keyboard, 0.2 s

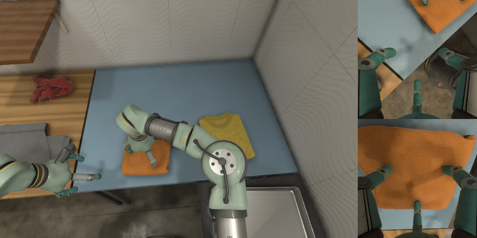R -131 695 275, 0 100 0, -48 0 -88, 108, tips 0 -62 147, 54 31 147, -54 31 146. L -319 627 162, 29 93 25, 95 -25 -17, 94, tips 0 55 147, 48 -27 146, -47 -27 146. Base. Camera 729, 0 86 52, 100 0 0

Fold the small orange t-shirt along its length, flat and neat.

R> f3 L> d1 f1 s7 e1
